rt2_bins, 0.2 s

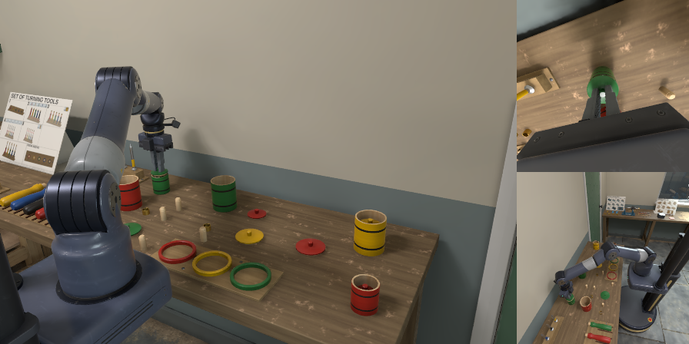R 608 354 890, -1 0 -100, 0 -100 0, 12. Base. Camera -388 -658 1432, 79 49 -38, 51 -86 -4

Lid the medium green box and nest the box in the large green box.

0 128 128 124 128 128 128 255 128 128 128
